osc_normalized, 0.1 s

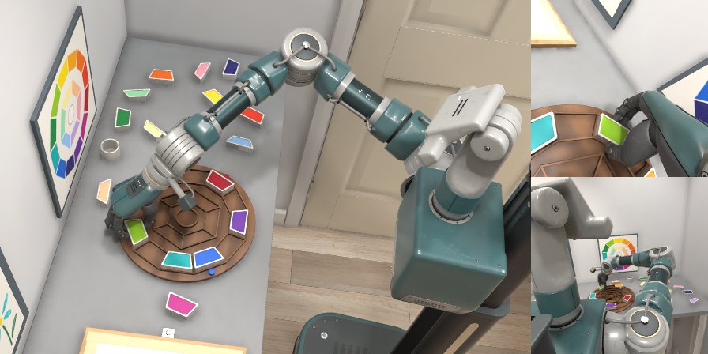R 634 38 35, -1 1 -100, 83 56 -1, 34, tips 16 20 124, 25 69 126, 6 69 125, -10 43 56, -22 42 51. Base. Camera 359 693 1181, 2 -60 -80, -98 -19 11

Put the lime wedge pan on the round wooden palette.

[0.000, -0.001, 0.057, 0.000, 0.000, 0.000, 0.10, 0.000, -0.020, 0.000, -0.001, 0.038, 0.001, 0.000, 0.022, 0.000, 0.001, -0.005, 0.007, -0.004, -0.001, 0.008, 0.000, 0.000, 0.000]
